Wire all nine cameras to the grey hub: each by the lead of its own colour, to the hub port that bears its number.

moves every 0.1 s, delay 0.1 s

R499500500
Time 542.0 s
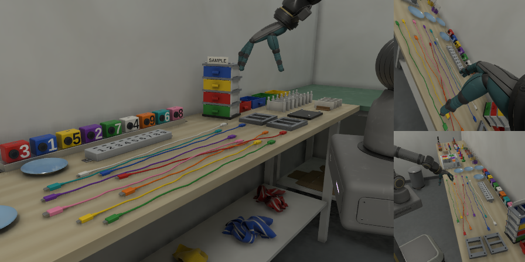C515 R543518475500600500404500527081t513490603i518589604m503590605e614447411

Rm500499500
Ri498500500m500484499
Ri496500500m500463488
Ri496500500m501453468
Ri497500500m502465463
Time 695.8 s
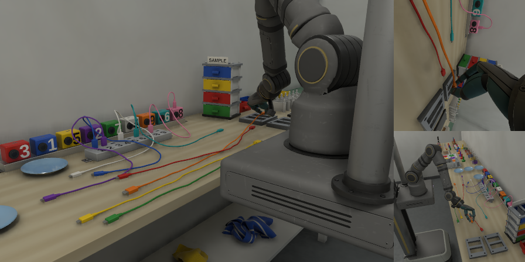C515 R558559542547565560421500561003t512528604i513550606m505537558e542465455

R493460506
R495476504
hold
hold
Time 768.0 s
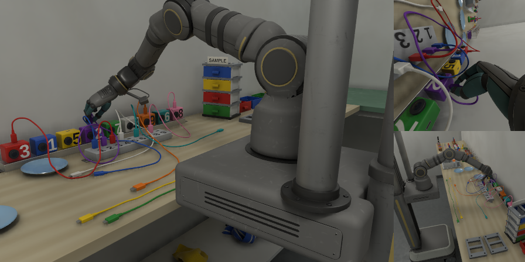C515 R423559502452581535435494424001t514531604i514551605m506538553e497488447

R496503503
R496503503498501501500
R498504502
R501504500498501501500
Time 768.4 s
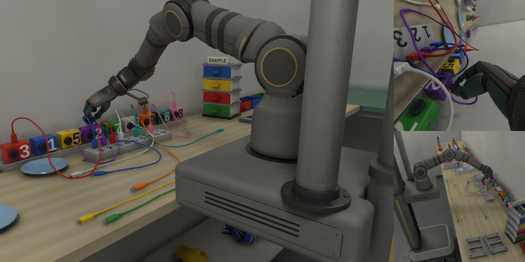C515 R423559503452581534434492425001t514531604i514550605m506538553e497488447

R503504498
R503504498498502501500
R501504499
R499504501498502501500
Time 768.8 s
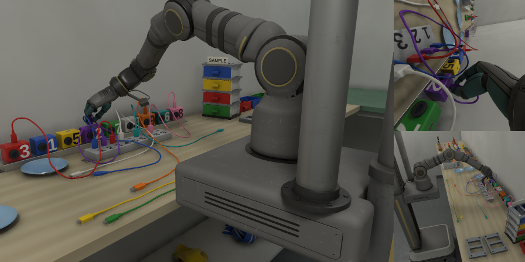C515 R423559502451581533433490426001t513531604i514551605m506538553e497488447

R497505503498502501500
R497505503498502501500
R498505502498502501500
R500505501
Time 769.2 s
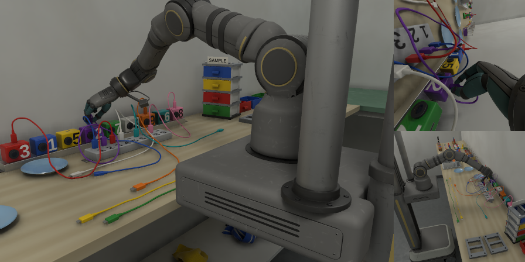C515 R423559503450580533432488428001t513531604i514551605m506538553e497488448

R501505500498501501500t505515495
hold
hold
hold
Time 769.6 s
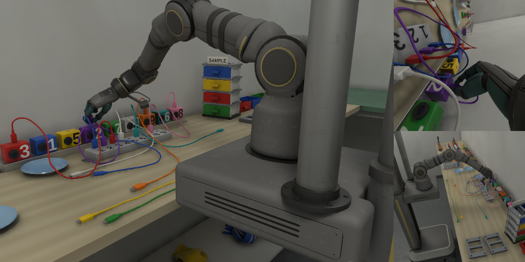C515 R423560503450580532431486429001t513531604i514551605m506538553e498488448

R500502500t504511496i501488496
R500499500t501504499i500496499
Rt500499500i500501500
R500498500501500499500t500499500
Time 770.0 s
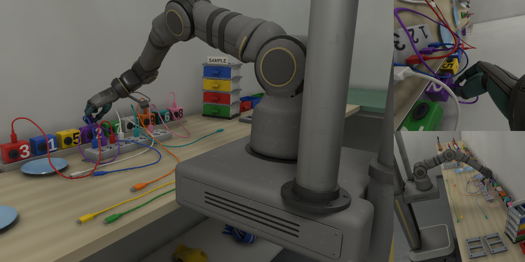C515 R423559503450580532431486429002t513530604i514551605m506538553e498488448

R499497500502498495500t500498500i500502500
R497496501502495491500
R496496501503493487500i500502500
R496496500503493486500i501500500
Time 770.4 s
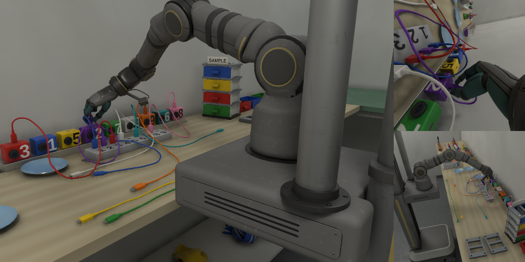C515 R423559503453582532433490427006t513528604i514554605m506538553e497488448

R497497500503495489500i500499500
hold
hold
hold
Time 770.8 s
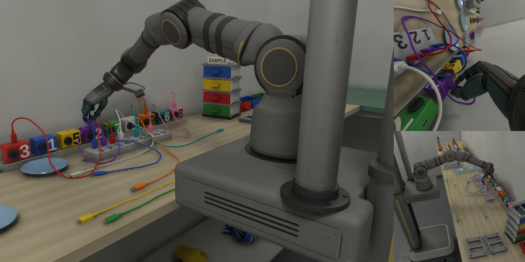C515 R422558503461586532436500423006t513527604i514553605m506538553e496492447

hold
hold
Rt500505500i499496500m500498510
hold
Rt500499500i500495500
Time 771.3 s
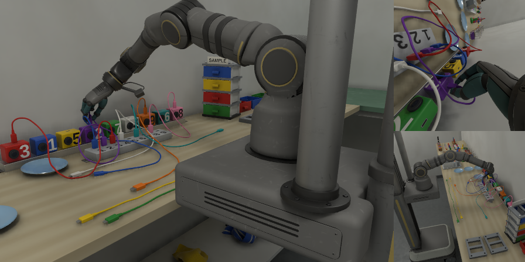C515 R422558503461586532436500423003t513528605i513552606m506536558e495492447

Rt501510496i502490496m499501501
Rt502521491i504480491m500500498
R501500500t504530486i505474486m500500497
Rt503528486i505475487m500500497
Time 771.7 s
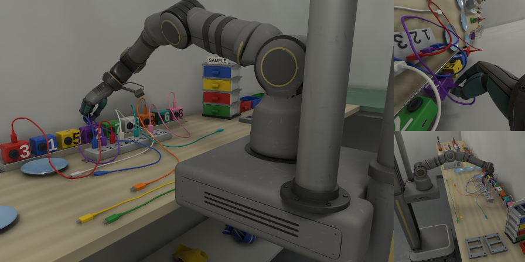C515 R422558503461586532436500423001t513529604i513549605m505537561e495492447

Rt503528486m500500497
Rm500500497
R500500500i505474486
R500501500m500500497
R500503500
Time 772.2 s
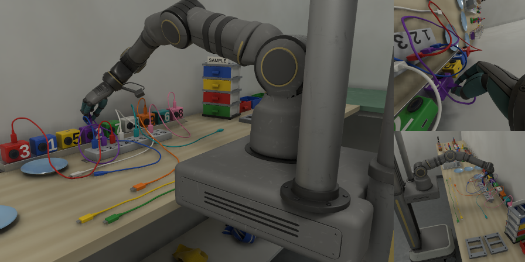C515 R422558503461586532436500423000t513530604i514549605m505537557e496492447

R500504501
R500505502m500501498
R499506502
R499507503
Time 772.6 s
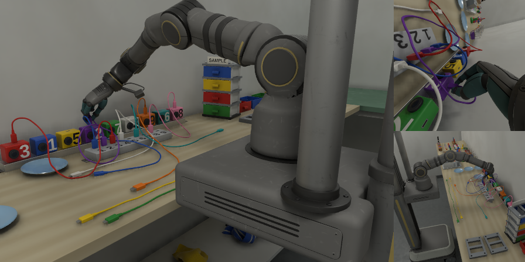C515 R422559503461586532436500423000t512531604i513550605m506537554e495492448

R499507503
hold
R501507501t506526487m500500499
R504507499
